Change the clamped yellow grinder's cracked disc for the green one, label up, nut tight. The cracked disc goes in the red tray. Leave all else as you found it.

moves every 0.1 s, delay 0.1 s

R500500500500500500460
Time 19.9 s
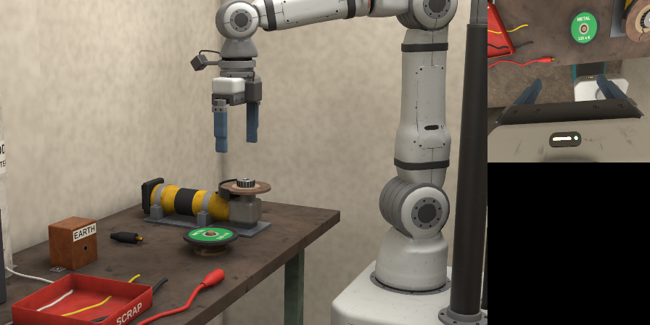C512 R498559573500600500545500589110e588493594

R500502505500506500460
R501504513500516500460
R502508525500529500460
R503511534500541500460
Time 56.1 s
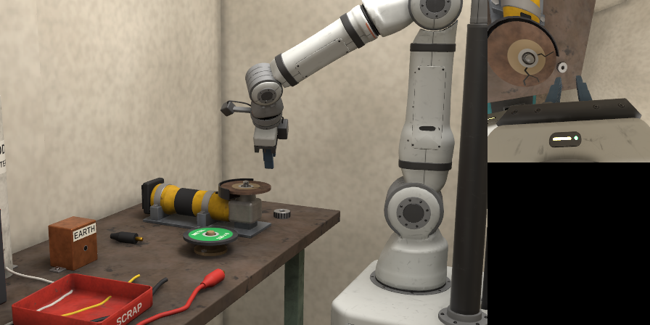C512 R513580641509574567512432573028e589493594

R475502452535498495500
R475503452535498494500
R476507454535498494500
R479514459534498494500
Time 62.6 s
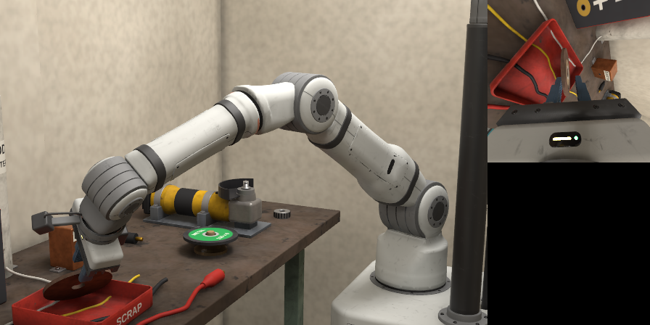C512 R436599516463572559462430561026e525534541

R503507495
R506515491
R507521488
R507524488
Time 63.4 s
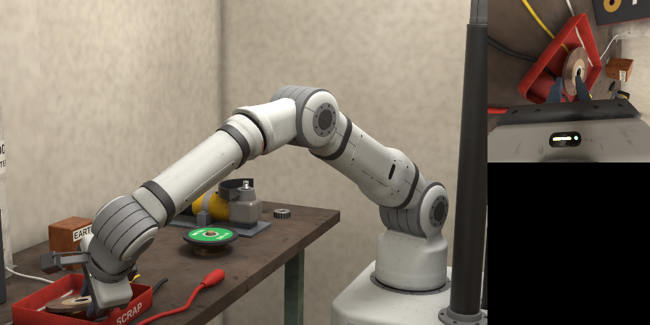C512 R441612508463572559462430561026e526540535

R504494495
hold
hold
hold
hold
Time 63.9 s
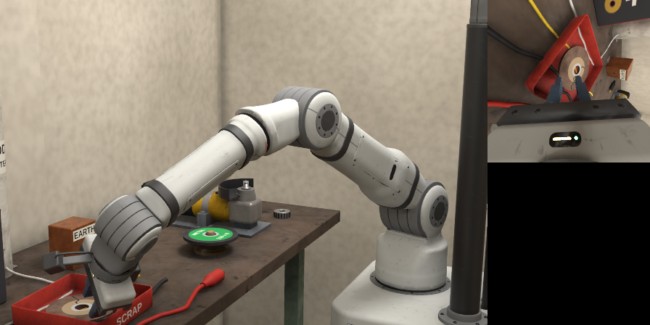C512 R442611507463572559462430561026e526540534

R502490496
R504478494500500500524
R506462493
R508455499501500501500
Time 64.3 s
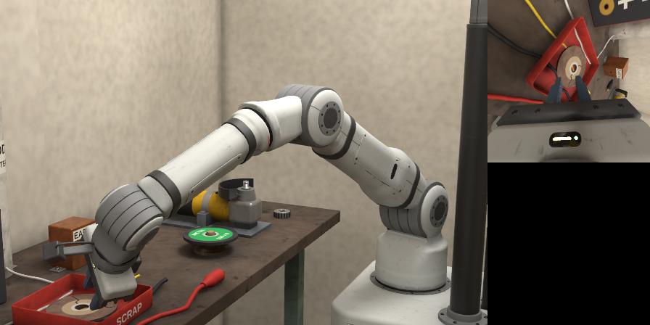C512 R443603505463572559462430561035e528538535

R518464517504501502500
R529479535507501504500
R535493547509502505500
R537501549510502505500
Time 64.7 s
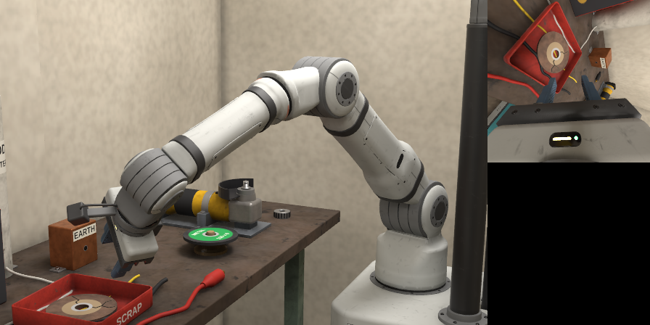C512 R453592516460565565466424555050e537523542

R537505550510502505500
R537505550510501505500
R537504550510502505500
R537505549510502505500
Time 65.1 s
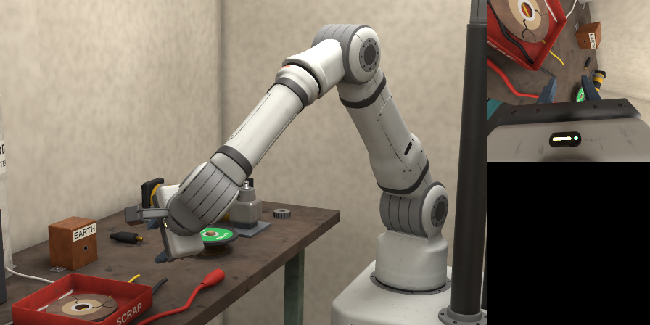C512 R468594537457552574473415545050e546512551

R537506549510502505500
R537505550510502505500
R537505550510502505500
R536506549510502505500
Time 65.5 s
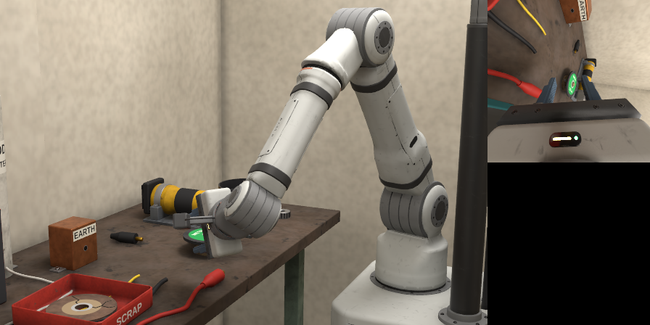C512 R482596558455538581481407533050e553506557

R534508548509502505500
R528513546509502505500
R514520539507502504500
R501526531506501503500
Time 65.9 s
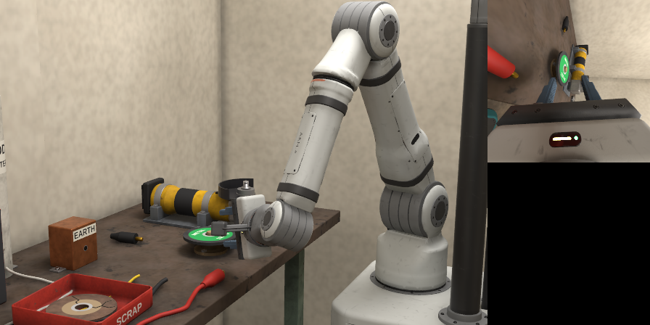C512 R493601576454524586489403522050e552506559

R492522526
R490512524
R490504521500501500500
R491501517
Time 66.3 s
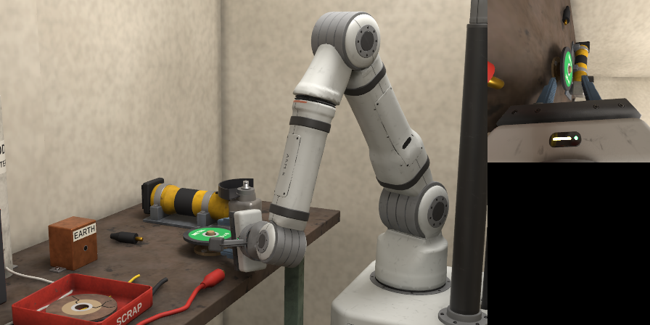C512 R489607586455521587490402519050e544509559

R494500509
hold
R500500500
hold
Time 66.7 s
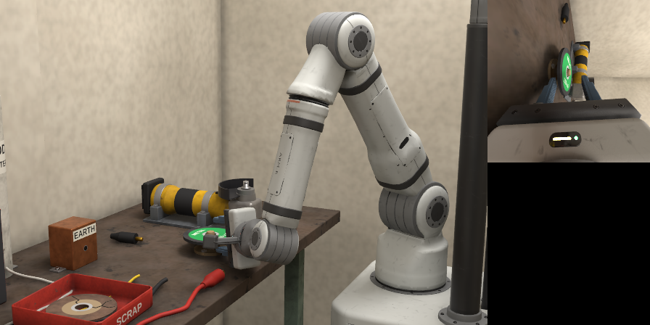C512 R488607589455521587490402519050e543509560

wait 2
R500500500500500500460
R500500500500500500460
R500500500500500500460
hold
R500499500500500500460
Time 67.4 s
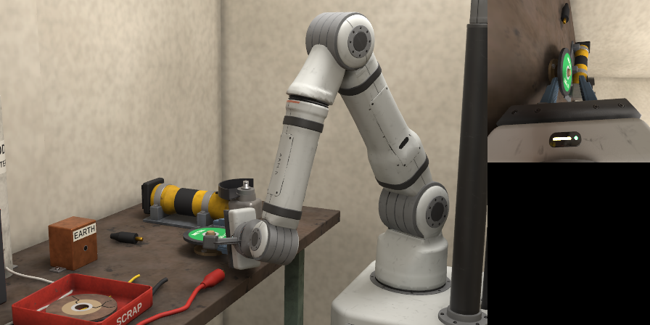C512 R488608589455521587490402519031e543509560

hold
hold
hold
hold
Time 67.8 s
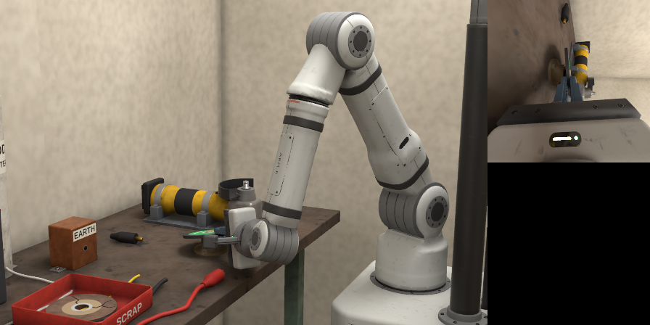C512 R488607589455521587490402519006e543509560

hold
R500496500
R500490500
R500482500501502501500
R500475500503505501500
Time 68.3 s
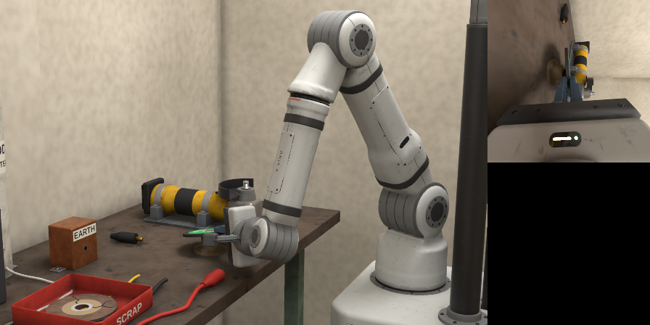C512 R488605589455521587490402519006e546507562

R498465502505511501500
R497455506507518502500
R501455516509522502500
R509466531509522501500
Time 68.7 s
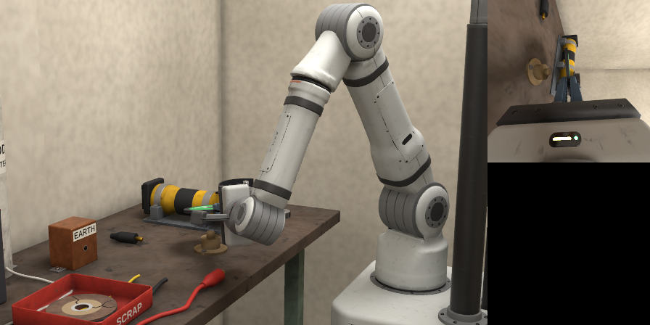C512 R487590590472514595495401514006e547505567

R517480545508519501500
R522493553506515501500
R523500553505512501500
R523503552505510501500
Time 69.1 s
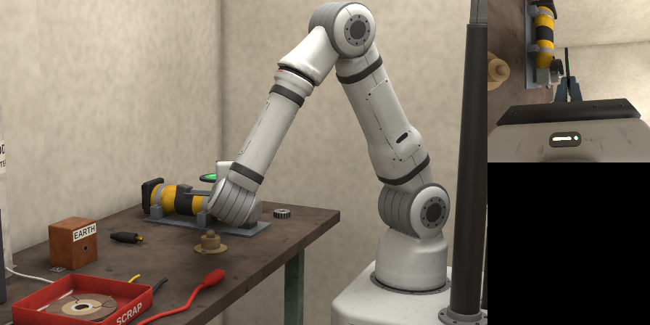C512 R494583609497505600499400505006e544504575

R519506542504508501500
R512511526503505501500
R505511512501503500500
hold
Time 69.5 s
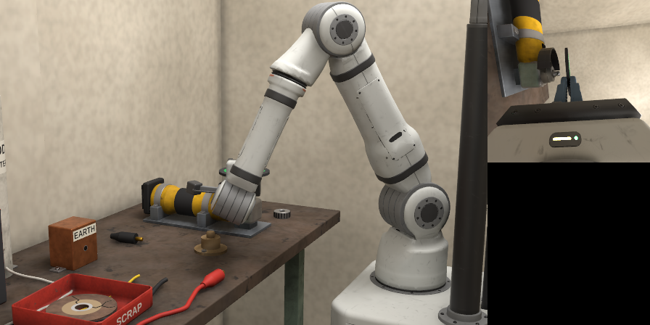C512 R500586624507500600500400500006e540506580

R501501501500500500500
hold
hold
R500500500
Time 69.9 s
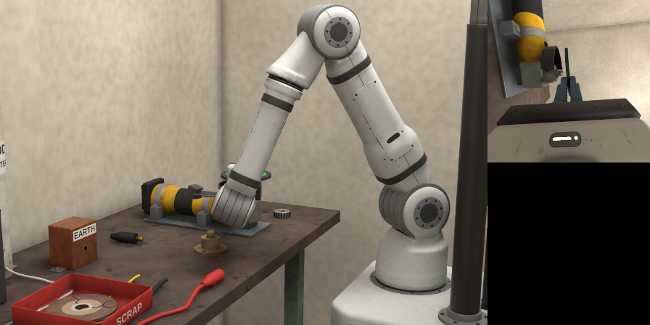C512 R500587624508500600500400500006e540506580

hold
R500501500
hold
hold
hold
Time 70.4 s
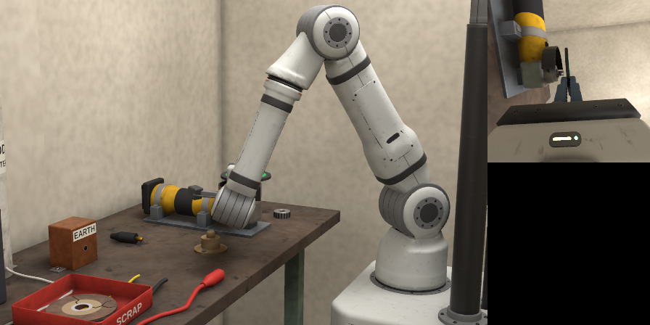C512 R500587624508500600500400500006e540506580

R500504499
R500509499
R500512499
R500511500
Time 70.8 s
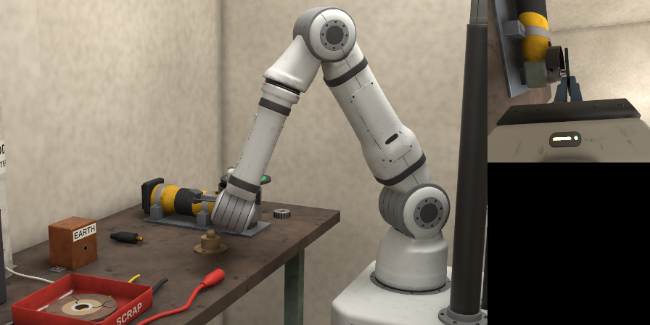C512 R500590624508500600500400500006e537508579

R500510500
R500509500
R501506500
hold
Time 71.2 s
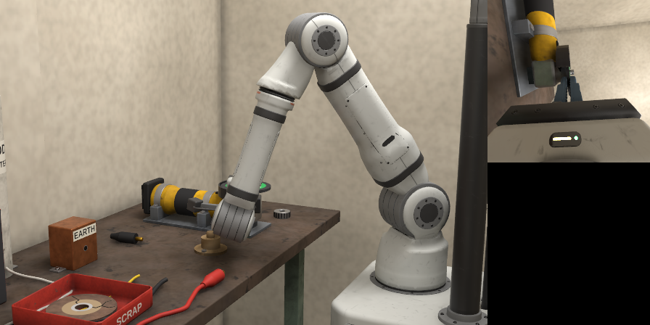C512 R500594624507500600500400500006e534510578

hold
R500500500
R500500500500500500522
hold
hold
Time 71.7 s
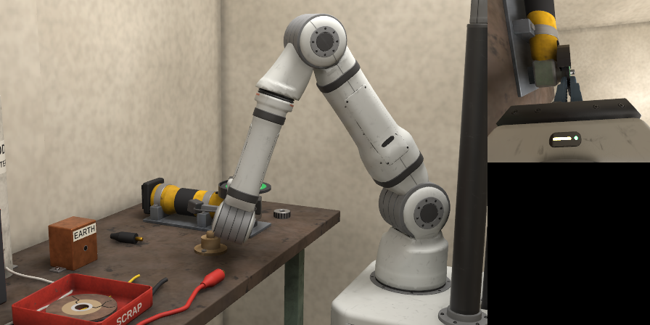C512 R500594624507499600500400499006e534510577

hold
hold
hold
R500500499
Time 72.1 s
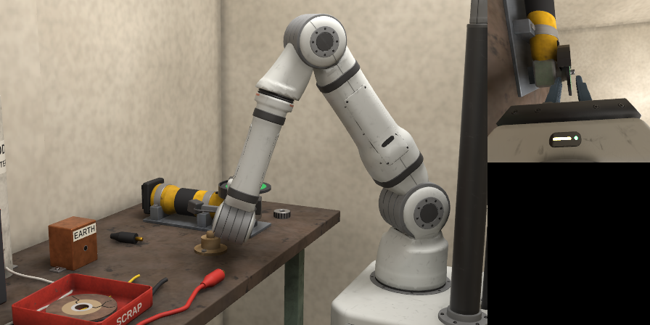C512 R500594624507500600500400500028e534510577

R499500491
R498498483499500500500
R498491478497500500500
R499482481494500501528
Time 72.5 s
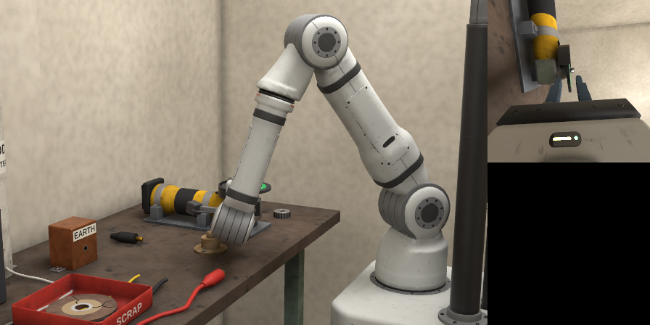C512 R500593618507501600500400501028e536509575

R503472494486500501500
R509467511478500501500
R517475529471500502500
R521489540468499502500
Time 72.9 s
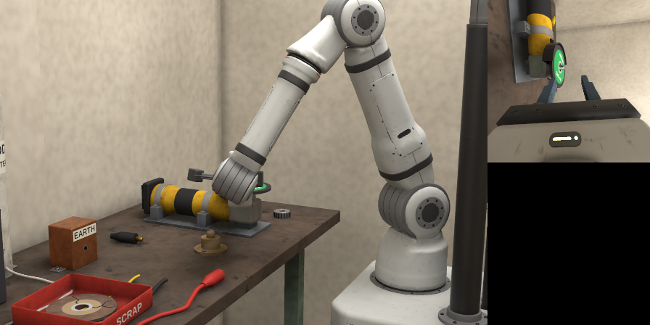C512 R503582621507529595501404529056e560497585

R523497545467499502500
R524499546467500502500
R523499545467500503500
R522500544467499503500
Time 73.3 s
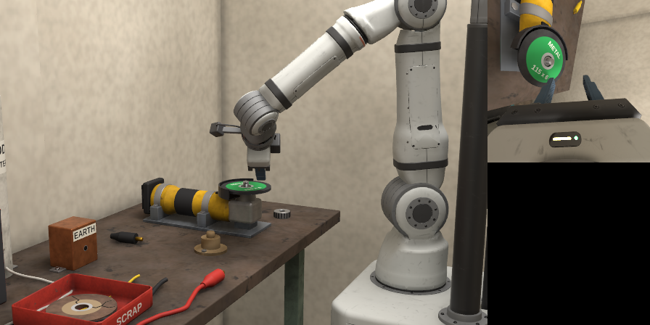C512 R512581640505570571503429570056e589493594

R521504542468499502500
R520510540469499502500
R516523535470500502500
R514536529471500502500
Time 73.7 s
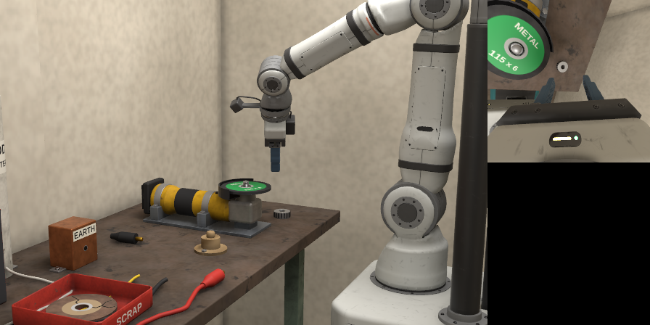C512 R520585656502594534504466594056e591493591

R509546519475499502500
R506548511480499501500
R504540504486499501500
R502529502491500500500
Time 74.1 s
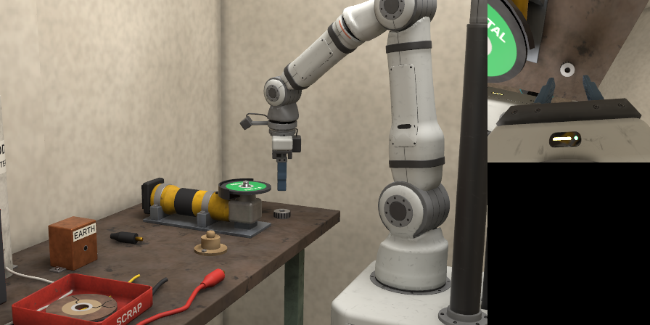C512 R523603662500600504503496600056e577494604

R501515501496500500500
hold
hold
R500500500500500500500
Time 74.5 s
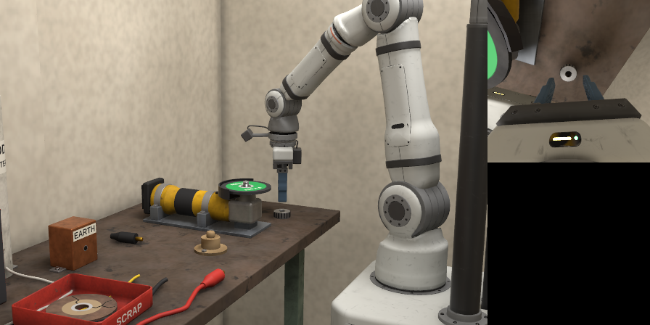C512 R523607662500600500503500600056e575494607

R500501500
R500505500
R500512499
R500519499
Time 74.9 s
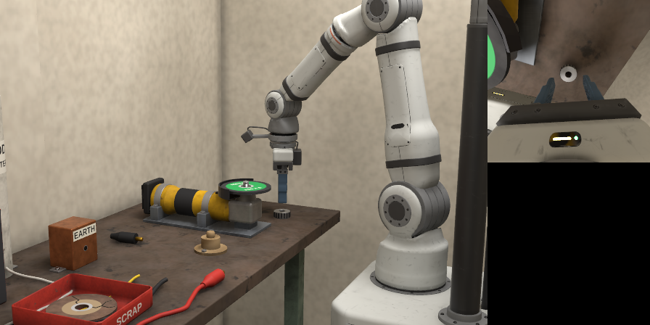C512 R523610662500600500503500600056e574495608

R500522500
R500520500
R501515500
R500509500
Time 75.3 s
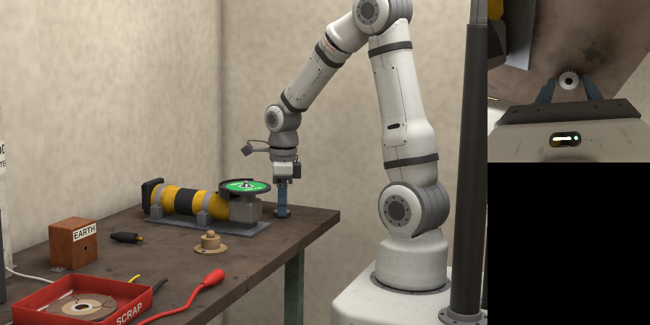C512 R523618662500600500503500600056e570496612

R500503500
hold
hold
hold
R500500500500500500460
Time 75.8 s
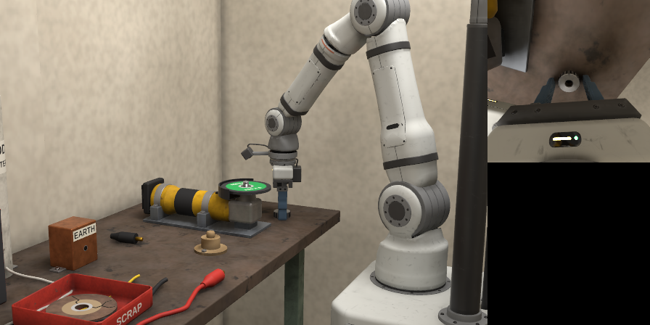C512 R523619662500600500503500600056e570496613

R500500500500500500460
R500500500500500500460
R500500500500500500460
R500500500500500500462
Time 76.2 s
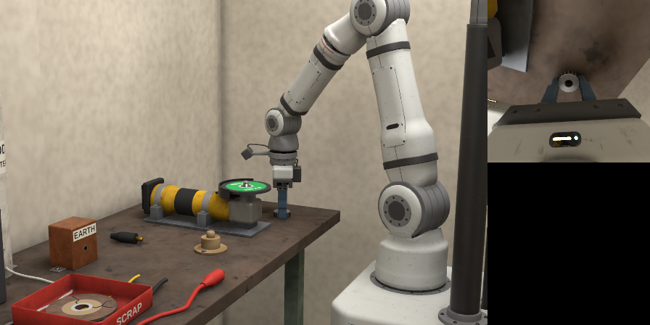C512 R523619662500600500503500600038e570496613

hold
R500499500
R500492500500494500500
R500483499500487500500
R499469498500477500500
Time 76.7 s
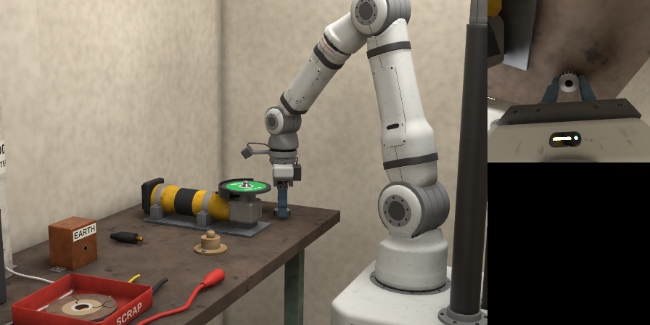C512 R523616662500600500495500600038e571496611

R498457498500468500500
R498448498500461500500
R497445497499457500500
R493450492499454500500
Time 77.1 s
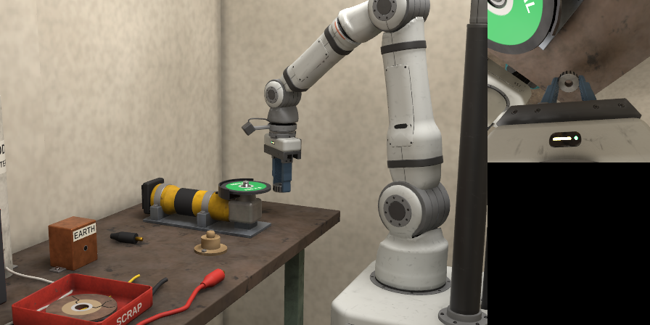C512 R522596661500600500446500584038e579493602

R488459486500451500500
R482472479500449500500
R477483473500449500500
R473494469500449500500
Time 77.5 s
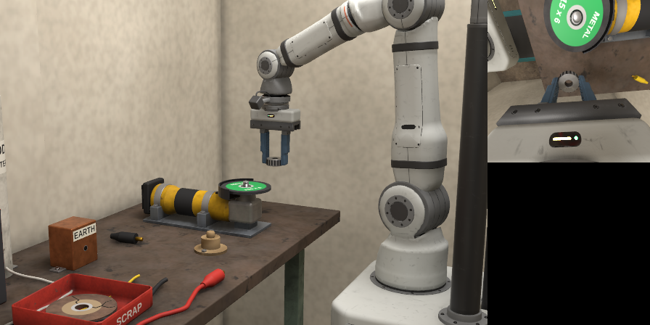C512 R515583653500600500404500528038e583493597

R471499466500449500500
R471502465499450500500
R472503467499453500500
R480507476499465500500
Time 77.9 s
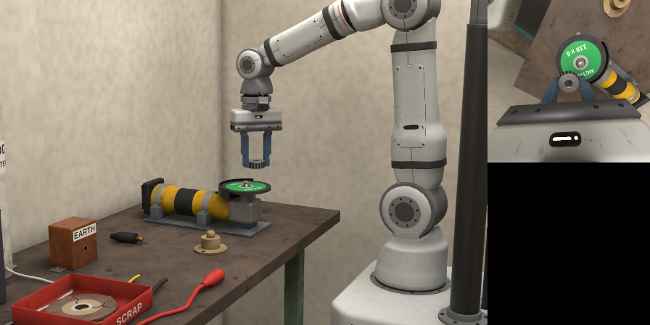C512 R504583639501600500409501459038e581493597

R489512486500480501500
R496511495500492501500
R499505498
hold
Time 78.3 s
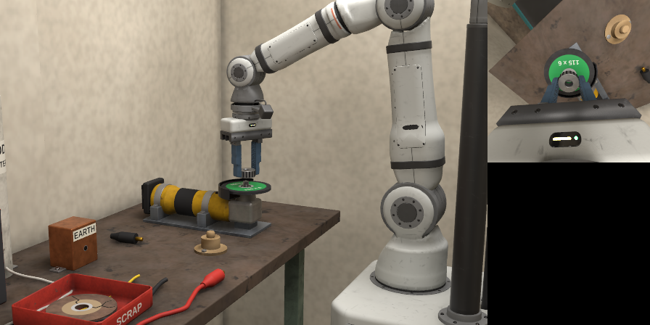C512 R501587635500600500418500443038e579493598

hold
R500504501
R500509501
R500511501
